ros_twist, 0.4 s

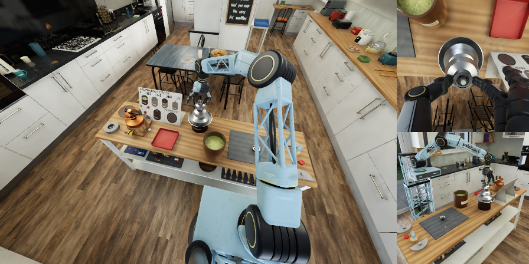R 797 390 312, 0 5 -100, 0 100 5, 39, tips 0 -32 175, 30 96 176, 0 30 178, -30 95 176. Base. Camera 11 220 994, 58 14 -80, 23 -97 0

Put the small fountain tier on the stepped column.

twist: {linear: {x: -0.002, y: 0.002, z: -0.051}, angular: {x: 0.00, y: 0.00, z: 0.00}}
gripper: {position: 0.024}
thumb: {thumb_x: 0.000, thumb_y: 0.000, thumb_z: 0.000}
index: {index_x: 0.000, index_y: 0.000, index_z: 0.000}
middle: {middle_x: 0.000, middle_y: 0.000, middle_z: 0.000}
ring: {ring_x: 0.000, ring_y: 0.000, ring_z: 0.000}
cmd_vel: {linear: {x: 0.000, y: 0.000}, angular: {z: 0.000}}
